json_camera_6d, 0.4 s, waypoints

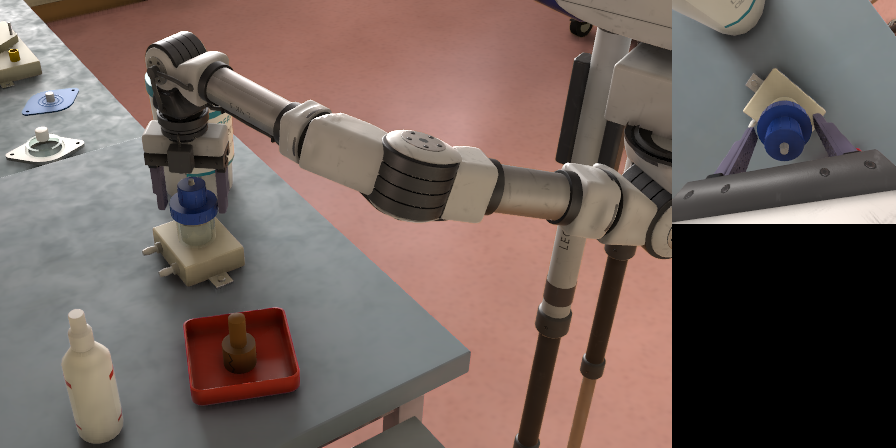R -208 -33 1316, 0 81 59, 100 6 -7, 78. Camera 845, 0 -81 -59
{"arm": {"position": [-0.208, -0.033, 1.316], "rotation": [0.089, -0.591, 0.802, 0.996, 0.056, -0.070], "gripper": 0.078}}

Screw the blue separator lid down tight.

{"arm": {"position": [-0.207, -0.034, 1.316], "rotation": [-0.641, -0.457, 0.616, 0.767, -0.377, 0.519], "gripper": 0.061}}
